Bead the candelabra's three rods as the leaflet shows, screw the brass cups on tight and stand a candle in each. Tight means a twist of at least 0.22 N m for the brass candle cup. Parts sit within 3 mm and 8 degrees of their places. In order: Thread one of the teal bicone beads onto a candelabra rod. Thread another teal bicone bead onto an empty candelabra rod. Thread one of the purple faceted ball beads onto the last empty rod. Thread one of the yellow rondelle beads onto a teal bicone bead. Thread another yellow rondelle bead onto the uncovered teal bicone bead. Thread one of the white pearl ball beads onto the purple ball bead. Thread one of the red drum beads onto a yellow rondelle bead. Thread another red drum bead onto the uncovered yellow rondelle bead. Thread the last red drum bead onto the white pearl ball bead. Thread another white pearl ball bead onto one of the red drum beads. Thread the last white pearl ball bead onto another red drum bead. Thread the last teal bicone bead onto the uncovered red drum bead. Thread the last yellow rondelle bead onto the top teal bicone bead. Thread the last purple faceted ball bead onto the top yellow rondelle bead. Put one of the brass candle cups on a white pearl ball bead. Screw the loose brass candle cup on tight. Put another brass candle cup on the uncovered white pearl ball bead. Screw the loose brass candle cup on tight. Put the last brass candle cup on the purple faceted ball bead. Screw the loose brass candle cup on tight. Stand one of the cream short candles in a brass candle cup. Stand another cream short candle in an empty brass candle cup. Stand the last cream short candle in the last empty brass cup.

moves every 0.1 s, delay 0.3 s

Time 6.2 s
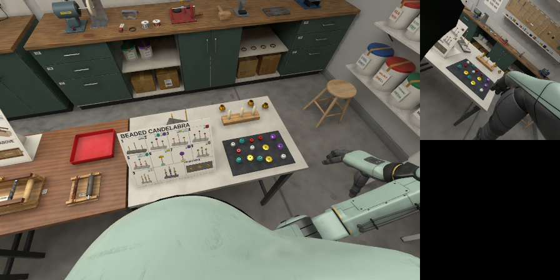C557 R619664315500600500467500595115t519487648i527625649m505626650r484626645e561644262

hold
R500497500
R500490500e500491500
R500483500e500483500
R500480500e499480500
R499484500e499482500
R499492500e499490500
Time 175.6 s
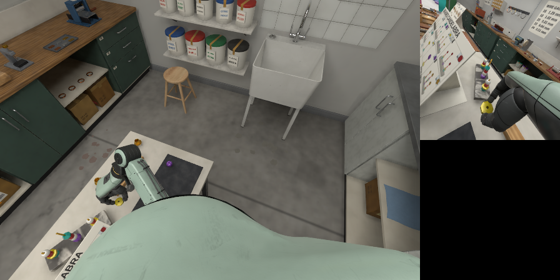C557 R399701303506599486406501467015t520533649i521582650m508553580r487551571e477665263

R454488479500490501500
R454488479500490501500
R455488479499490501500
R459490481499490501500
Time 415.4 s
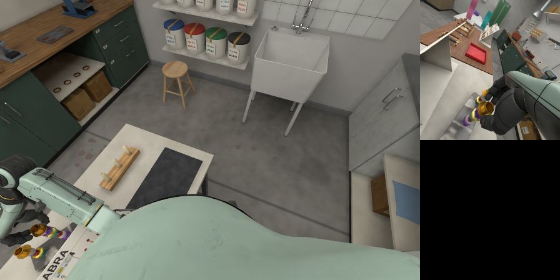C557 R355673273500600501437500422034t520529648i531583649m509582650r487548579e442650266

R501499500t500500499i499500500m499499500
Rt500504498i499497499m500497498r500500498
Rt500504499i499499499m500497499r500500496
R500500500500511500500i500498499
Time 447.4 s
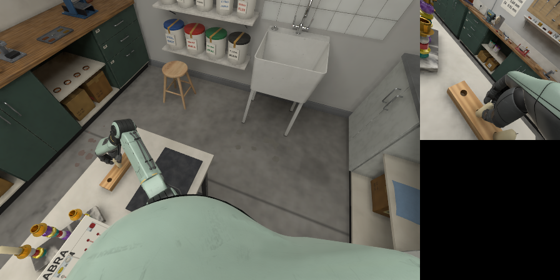C557 R388701352500600500400500506012t520541649i531573650m508572650r487549574e467654285

R500484500
R500477499
R499472496500501500500
R497470487500503500500
R494471476500506499500i500497499r500500499
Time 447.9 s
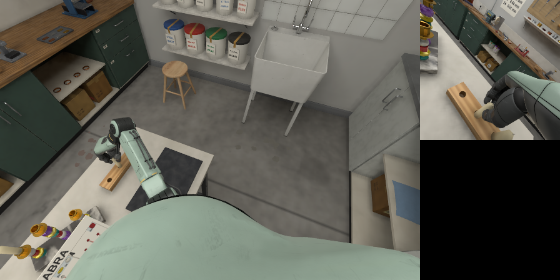C557 R388697352500600500400500506012t520541649i531573650m508571650r487549574e466654285

R492472466500507499500t500506499
R490473458499508500500
R489475454499508500500
R489477453500508499500
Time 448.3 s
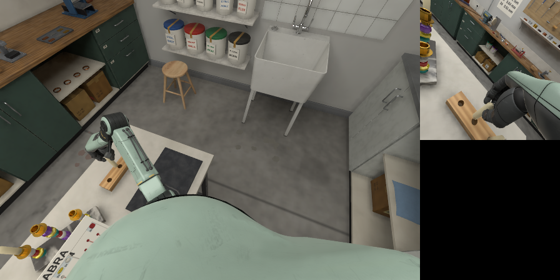C557 R386685346500600501401500511012t520541649i531573650m508571650r487549573e466655282

R488480453499508499500
R488481452499508500500
R488483451499508500500
R488484452500508500500
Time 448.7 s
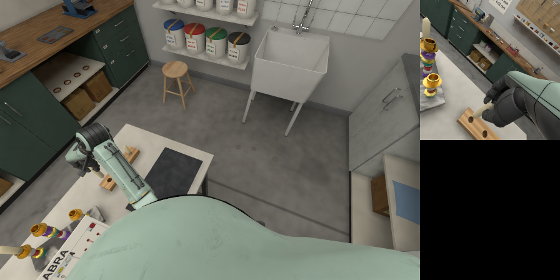C557 R382674326500600501403500524012t520541649i531572650m508571650r487549573e465659271

R489487456500507500500
R491490461499507500500
R493494468499506499500
R494497475499505499500
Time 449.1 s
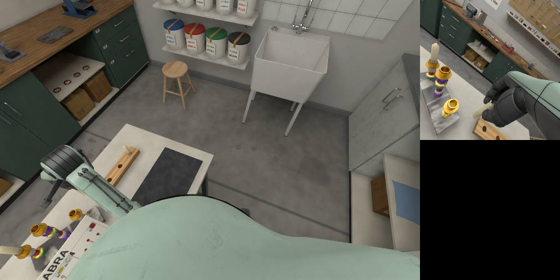C557 R376665303500600501407499537012t520541649i531572650m508571650r487549573e463662260

R496500484499504500500
R498502491500502500500
R499502496500501500500
hold
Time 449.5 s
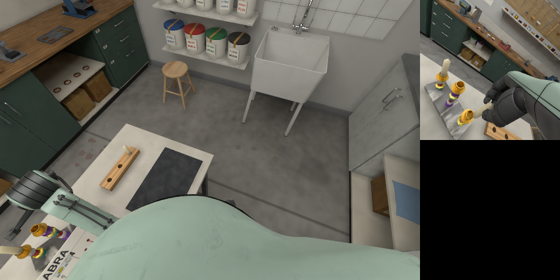C557 R373663290500600500411500545012t520541649i531572650m508571650r487549573e462662255

hold
hold
hold
hold
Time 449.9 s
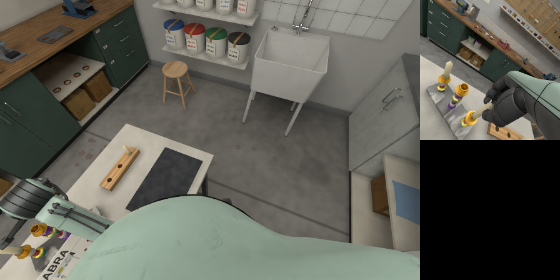C557 R372663288500600500412500548012t520541649i531572650m508571650r487549573e462662254

hold
R500503501
R499507502
R499507502
R500505501
R500504500
R500504500
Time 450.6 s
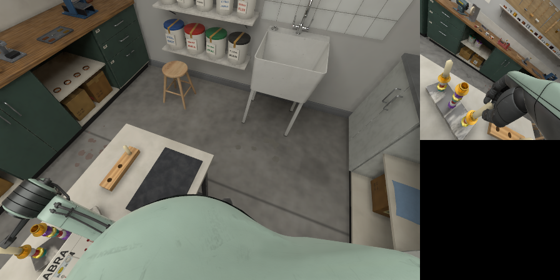C557 R372665288500600500412500547012t520541649i531572650m508571650r487549573e463663254

hold
hold
Rt499507498
hold
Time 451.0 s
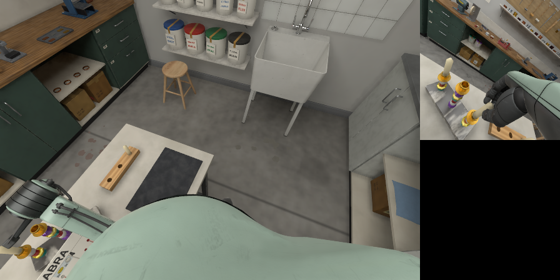C557 R372667288500600500412500547012t520541649i531572650m508571650r487549573e464663254

hold
R500505500
R500509500
R500509500
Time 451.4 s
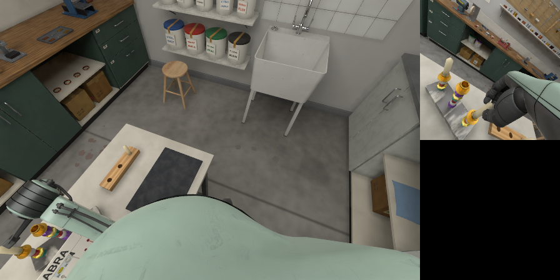C557 R372667288500600500412500547012t519541649i531572650m508572650r487549573e464663253

R501507500
R501504500
R500501500
hold
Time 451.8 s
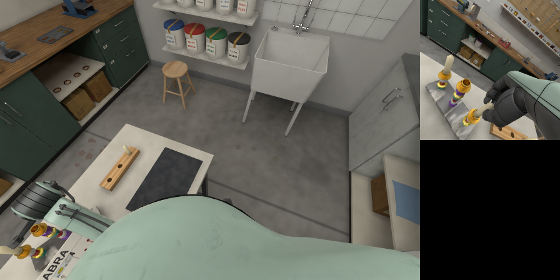C557 R372671288500600500412500547011t519541649i531572650m508572650r487549573e465664253

hold
Rt500503499i500499499m500498499
Rt500499500i500499500m500499500
Ri500501500m500501500
hold
Rt500499500i500502500m500502500
Ri500502500m500502500
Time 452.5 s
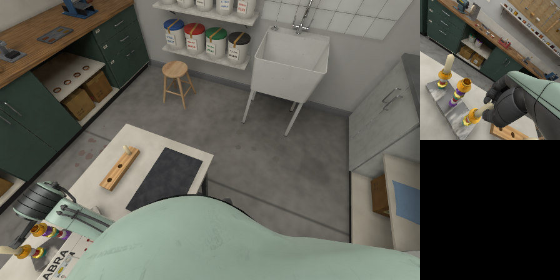C557 R372671288500600500412500547013t519540649i531572649m508572650r487549573e466664253

Rt500495500i500505500m500505500
Rt500492499i500508500m500507499r500499503
Rt500492499i500508500m500507499r500499505
Ri500504500m500504500r500499505
Rt501498500i499500500r500500504
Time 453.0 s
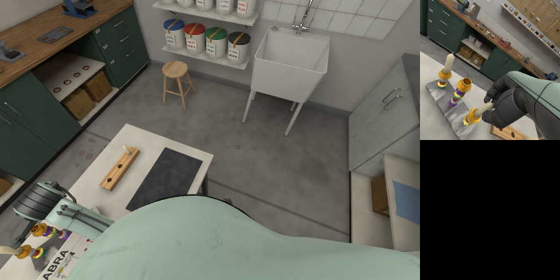C557 R372671288500600500412500547018t519538649i531576650m508575650r487549573e466664253

hold
Ri500499500
hold
hold
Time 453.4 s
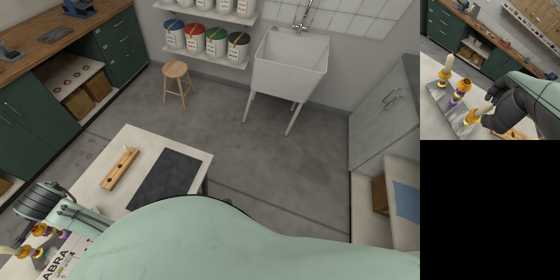C557 R372671288500600500412500547033t519530648i531582650m508582650r487548579e466664253

R500492500
R500484500t500499500i500501500m500501500
R500478500
R500477500
R501480502
R502486506
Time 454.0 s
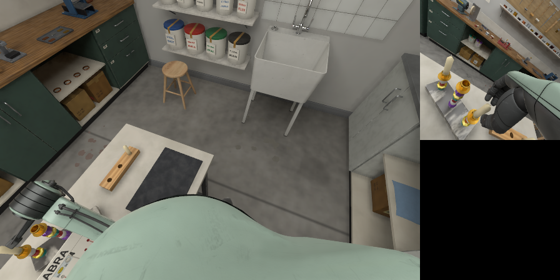C557 R372668288500600500412500547033t520530648i531582650m508582650r487548579e464663253

R505493515500498500500
R508499525
R511504534500498500500
R513508541500497500500
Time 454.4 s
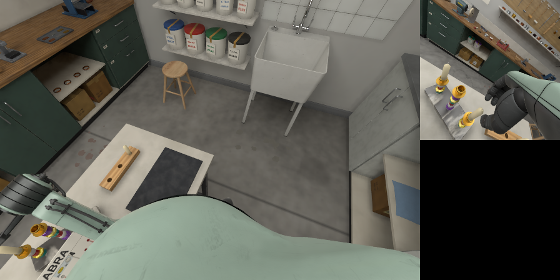C557 R373659290500600500412500547034t519529648i531583650m508583650r487548579e459661256

R515512545500497500500
R516514547500498500500
R516516548500498500500
R515516547501498500500
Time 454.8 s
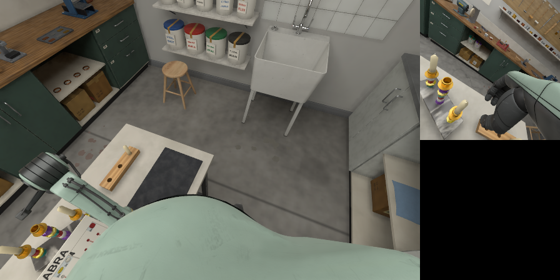C557 R377661304500600500410500544034t519529648i531583650m508583650r487548579e461661262

R515517547501498500500
R515518547500498500500
R515519546500498500500
R515519546501498501500
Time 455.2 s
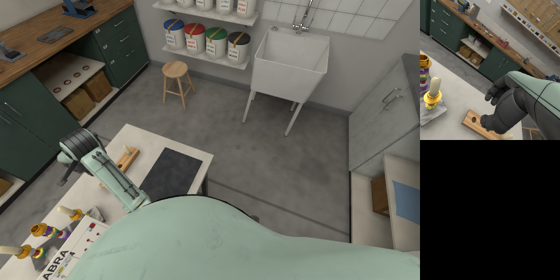C557 R385668327500600500408500540034t519529648i531583650m508583650r487548579e466659272

R515520545501498501500
R515520544501497500500
R513519539
R511517534501498500500
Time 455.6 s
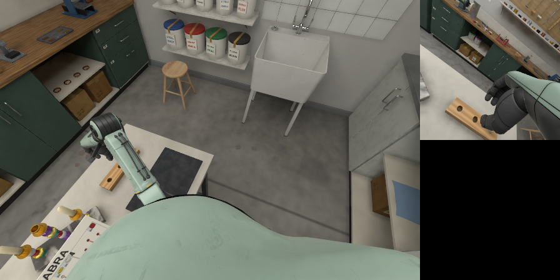C557 R391676346500600499407500537034t519529648i531583650m508583650r487548579e467657279

R509514527
R507512520501499500500
R504509512501499500500
R502507506
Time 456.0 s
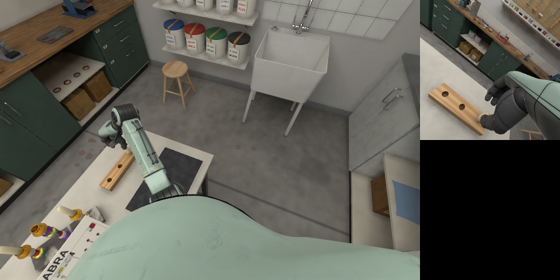C557 R397686365500600499405501532034t519529648i531583650m508583650r487548579e469652290

R501503503
R500501501
hold
hold
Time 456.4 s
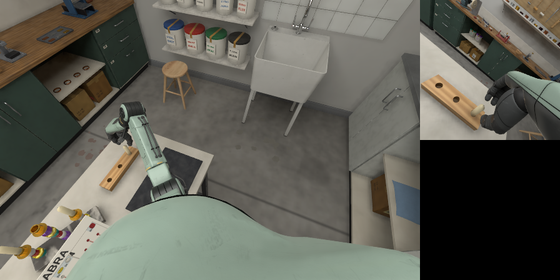C557 R399689370500600499405501531034t519529648i531583650m508583650r487548579e469651292

hold
R494503500
R490507499
R491512499
R495517499
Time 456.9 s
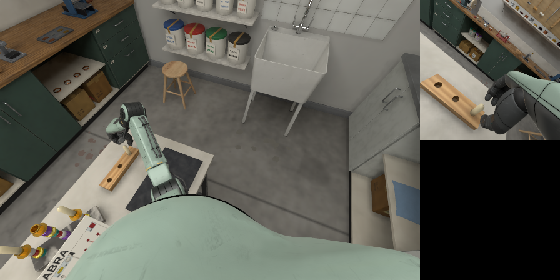C557 R398690370500600500405500532034t519529648i531583650m508583650r487548579e468651292

R498519499
R500518500
R500514500
R500509500
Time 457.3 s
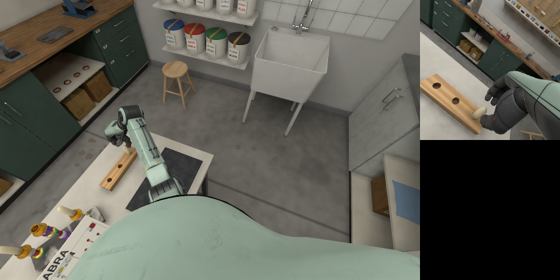C557 R395696370501600500405501532034t519529648i531583650m508583650r487548579e468651292

hold
hold
Rt500502500i500499500m500498500
Rt500505500i500496500m500495500
